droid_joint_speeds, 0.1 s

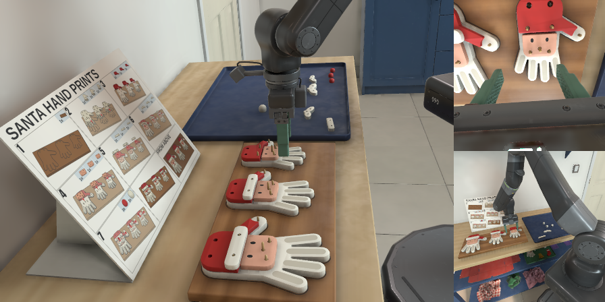R joints -11 50 84 0 45 32, 585 34 75, 1 1 -100, -37 -93 -1, 77. Torso joints 455. Base. Camera 837 841 497, -14 -88 -46, -97 21 -10

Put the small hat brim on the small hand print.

[0.30, -0.20, 0.58, 0.01, -0.39, -0.32, 0.33, 0.000, 0.000, 0.000, 0.00]
